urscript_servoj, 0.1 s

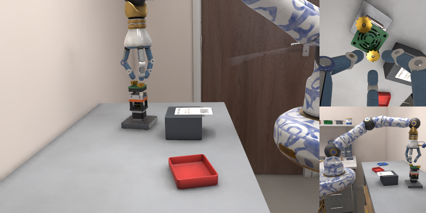R joints 6 52 -59 65 42 84 154, 529 -318 183, 0 0 -100, -86 52 0, 33, tips 0 -25 147, 21 12 146, -21 12 146. Torso joints 509. Base. Camera 699 593 322, -24 -94 -26, -97 26 -4
servoj([0.1033, 0.9031, -1.0220, 1.1338, 0.7398, 1.4636, 2.6925])
rq_move(196)
set_thumb([0.000, -0.025, 0.147])
set_index([0.021, 0.012, 0.146])
set_middle([-0.021, 0.012, 0.146])
set_torso([0.509])
set_base([0.000, 0.000, 0.0000])

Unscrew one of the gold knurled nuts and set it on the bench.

servoj([0.0877, 0.9148, -1.0413, 1.1563, 0.7606, 1.4517, 2.8181])
set_thumb([0.000, -0.024, 0.146])
set_middle([-0.021, 0.013, 0.146])
set_base([0.000, 0.000, -0.0001])
